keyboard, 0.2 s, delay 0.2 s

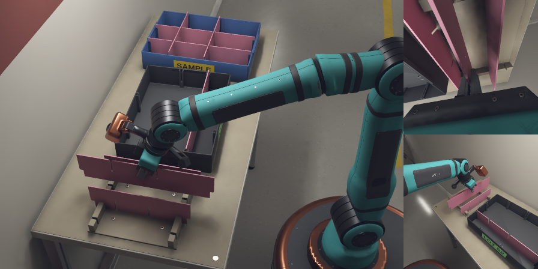R -161 1051 942, -36 93 8, -22 0 -97, 2. Camera 1155, 0 69 72, 100 0 0

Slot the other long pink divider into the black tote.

> d5 r11 w29 q8 x2
